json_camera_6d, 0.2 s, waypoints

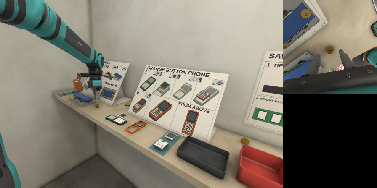R -267 31 780, -6 96 29, 48 28 -83, 54. Camera 319, 5 -96 -28
{"arm": {"position": [-0.267, 0.031, 0.780], "rotation": [0.874, -0.093, 0.477, 0.482, 0.278, -0.831], "gripper": 0.054}}

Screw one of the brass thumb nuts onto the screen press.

{"arm": {"position": [-0.268, 0.050, 0.787], "rotation": [0.819, -0.120, 0.561, 0.571, 0.266, -0.776], "gripper": 0.048}}
